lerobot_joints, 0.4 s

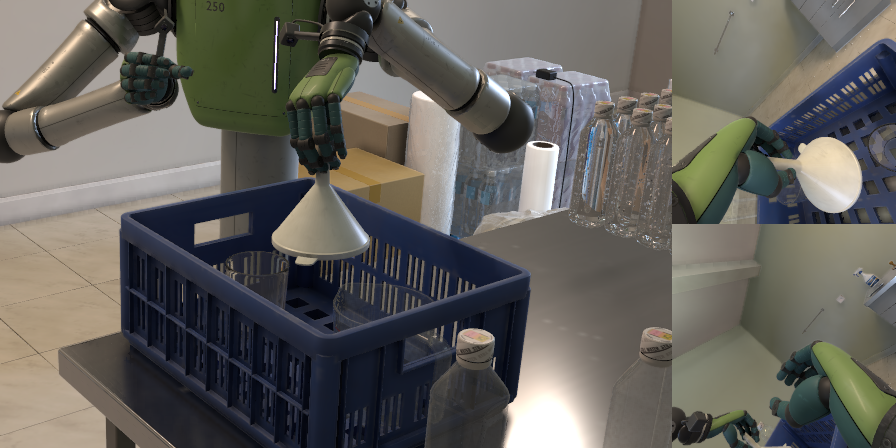R joints 38 32 -66 139 -44 -62 154, 440 17 359, 50 85 18, 80 -53 29, 24, tips 15 27 124, 21 66 125, 4 66 125, -13 68 121, -27 69 109. L joints 64 49 -38 109 52 -94 14, 581 288 295, 12 25 -96, -94 33 -3, 11, tips 15 -35 124, 20 -61 126, 3 -61 125, -13 -55 122, -28 -57 110. Camera 1832 641 692, -91 -24 -35, -27 96 6
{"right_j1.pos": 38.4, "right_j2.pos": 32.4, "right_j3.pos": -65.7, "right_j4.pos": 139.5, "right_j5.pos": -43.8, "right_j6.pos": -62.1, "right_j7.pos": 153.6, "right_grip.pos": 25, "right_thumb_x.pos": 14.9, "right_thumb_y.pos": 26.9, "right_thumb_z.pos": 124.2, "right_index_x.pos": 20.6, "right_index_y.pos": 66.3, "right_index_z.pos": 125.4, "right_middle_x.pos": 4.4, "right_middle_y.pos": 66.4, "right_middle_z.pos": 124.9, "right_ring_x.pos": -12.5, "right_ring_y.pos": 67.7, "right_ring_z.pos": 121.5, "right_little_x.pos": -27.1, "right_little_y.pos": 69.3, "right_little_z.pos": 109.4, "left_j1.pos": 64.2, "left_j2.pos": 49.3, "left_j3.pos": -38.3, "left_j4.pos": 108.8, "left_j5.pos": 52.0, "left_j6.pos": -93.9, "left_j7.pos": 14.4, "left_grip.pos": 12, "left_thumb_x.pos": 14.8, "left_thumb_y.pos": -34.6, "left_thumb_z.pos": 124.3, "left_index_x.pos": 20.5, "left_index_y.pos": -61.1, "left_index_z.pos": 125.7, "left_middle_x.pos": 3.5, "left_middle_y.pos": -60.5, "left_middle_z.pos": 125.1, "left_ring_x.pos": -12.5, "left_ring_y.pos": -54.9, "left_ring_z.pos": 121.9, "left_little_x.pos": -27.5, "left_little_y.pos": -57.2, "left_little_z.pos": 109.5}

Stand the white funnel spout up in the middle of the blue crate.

{"right_j1.pos": 38.4, "right_j2.pos": 32.5, "right_j3.pos": -65.7, "right_j4.pos": 139.4, "right_j5.pos": -43.8, "right_j6.pos": -62.1, "right_j7.pos": 153.6, "right_grip.pos": 26, "right_thumb_x.pos": 15.3, "right_thumb_y.pos": 26.7, "right_thumb_z.pos": 124.0, "right_index_x.pos": 20.6, "right_index_y.pos": 66.2, "right_index_z.pos": 125.5, "right_middle_x.pos": 4.4, "right_middle_y.pos": 66.4, "right_middle_z.pos": 124.9, "right_ring_x.pos": -12.5, "right_ring_y.pos": 67.7, "right_ring_z.pos": 121.4, "right_little_x.pos": -27.0, "right_little_y.pos": 68.9, "right_little_z.pos": 109.4, "left_j1.pos": 56.5, "left_j2.pos": 51.1, "left_j3.pos": -38.6, "left_j4.pos": 108.8, "left_j5.pos": 49.3, "left_j6.pos": -86.2, "left_j7.pos": 14.8, "left_grip.pos": 0, "left_thumb_x.pos": 16.8, "left_thumb_y.pos": -52.5, "left_thumb_z.pos": 118.3, "left_index_x.pos": 19.9, "left_index_y.pos": -48.7, "left_index_z.pos": 121.5, "left_middle_x.pos": 4.1, "left_middle_y.pos": -53.9, "left_middle_z.pos": 122.3, "left_ring_x.pos": -12.5, "left_ring_y.pos": -54.8, "left_ring_z.pos": 121.9, "left_little_x.pos": -27.5, "left_little_y.pos": -57.1, "left_little_z.pos": 109.5}
